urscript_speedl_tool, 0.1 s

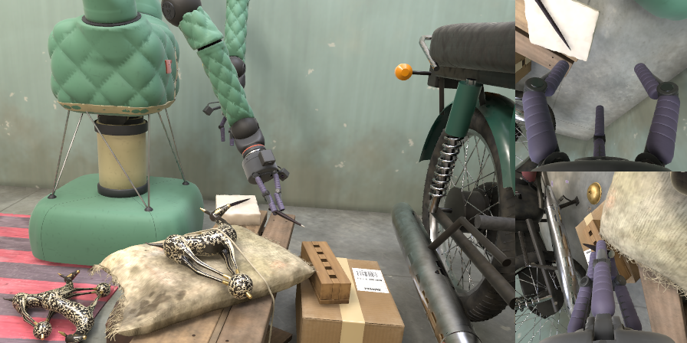R 65 373 990, 36 68 -64, -90 43 -6, 11. L -62 307 1430, 6 100 -4, -79 7 61, 92. Camera 706, 1 27 96, 100 -5 0

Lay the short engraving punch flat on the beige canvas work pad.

speedl(in_tool([-0.017, 0.065, 0.010, -0.15, 0.23, 1.35]), a=5) # right
rq_move(255) # right
speedl(in_tool([0.000, 0.000, 0.000, 0.00, 0.00, 0.00]), a=5) # left
rq_move(24) # left
